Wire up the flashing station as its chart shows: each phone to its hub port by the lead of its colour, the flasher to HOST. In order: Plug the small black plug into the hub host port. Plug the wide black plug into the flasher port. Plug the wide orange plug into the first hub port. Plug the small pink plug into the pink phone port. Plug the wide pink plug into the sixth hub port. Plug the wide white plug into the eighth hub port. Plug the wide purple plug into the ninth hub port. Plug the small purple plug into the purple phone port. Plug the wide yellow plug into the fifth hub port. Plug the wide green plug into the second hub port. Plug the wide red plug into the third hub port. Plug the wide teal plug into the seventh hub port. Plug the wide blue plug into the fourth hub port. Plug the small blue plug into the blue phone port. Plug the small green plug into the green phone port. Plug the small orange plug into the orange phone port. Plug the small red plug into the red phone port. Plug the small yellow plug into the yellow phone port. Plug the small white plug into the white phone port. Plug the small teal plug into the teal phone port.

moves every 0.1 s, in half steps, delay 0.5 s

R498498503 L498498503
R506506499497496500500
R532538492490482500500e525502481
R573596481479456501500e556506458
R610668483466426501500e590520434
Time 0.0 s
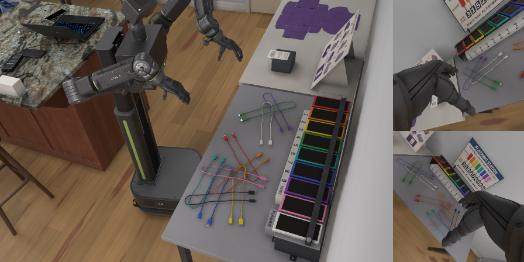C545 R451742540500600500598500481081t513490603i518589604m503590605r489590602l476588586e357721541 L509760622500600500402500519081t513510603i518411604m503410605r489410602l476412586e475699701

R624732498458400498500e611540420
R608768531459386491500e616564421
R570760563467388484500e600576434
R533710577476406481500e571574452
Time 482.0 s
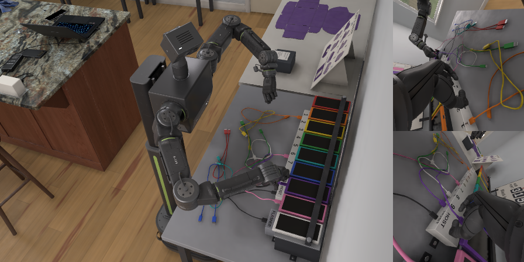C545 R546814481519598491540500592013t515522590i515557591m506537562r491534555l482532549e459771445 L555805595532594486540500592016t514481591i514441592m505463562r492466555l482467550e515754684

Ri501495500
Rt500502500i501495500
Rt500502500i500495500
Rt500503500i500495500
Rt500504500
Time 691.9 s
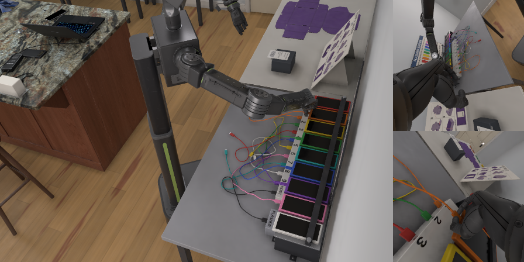C545 R594814577514599498531498595002t517528591i516548592m505538552r491536547l482535543e529738518 L528761678535594501496500600015t514480591i514441592m506463562r492466556l483467550e455722744

R496498499t500499500
R489500501499506502500t500498500i500503500
R479500507497510500500t500498500i500503500e503478500
R471500511496514502500t499495500i499506500m500500501r500499501l500500501
R470498512497514500500t498495500i499506500m500499505r500498503l500499503
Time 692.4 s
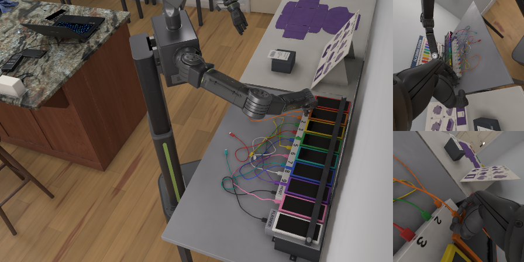C545 R594814577514599498531498595003t517527591i515548592m505538552r491536547l482535543e528738518 L528761678535594501496500600015t514480591i514441592m506463562r492466556l483467550e455722744

R475500509499510502500t498497500r500499505
Rm500500505l501499504
R493498502t499500500m500500505r500500502l500500503
Rr500500502
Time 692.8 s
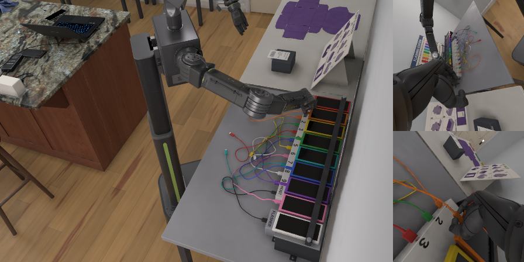C545 R592814578514599496536499593008t517524591i515552592m505538553r491536547l482535543e528735517 L529761678534594501496500600015t514480591i514441592m506463562r492466556l483467550e455721744

R497498500m500499503
Rr500500502l500500501
Rt500505500i501495500m500500501r500500503l501499502
R498498503
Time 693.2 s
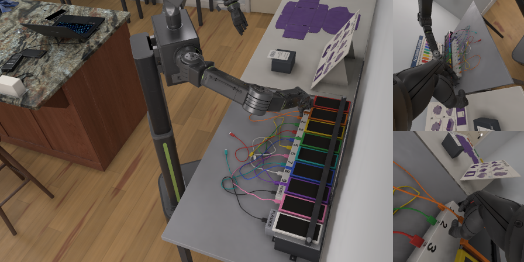C545 R590814579513599495540500592013t515521591i514557592m505537559r491534552l482534547e528733517 L528761678535594501496500600015t514480591i514441592m506463562r492466556l483467550e455721744

Ri501495500
Ri500495500
R499498502t500502500i500495500
Ri500495500
Rt500502500i501495500
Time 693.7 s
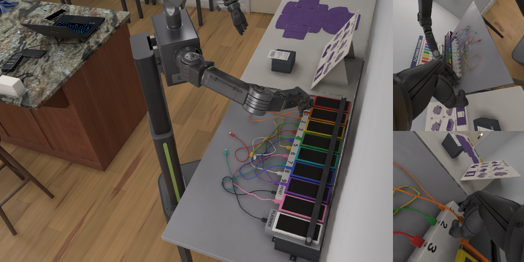C545 R590814579513599495540500592009t515523591i515554592m505536562r491534555l482533550e528733517 L528761678535594501496500600015t514480591i514441592m506463562r492466556l483467550e455721744

Rt500503499i501495499
Rt500504499
Rt500504500
R498498499t500502499i500498499
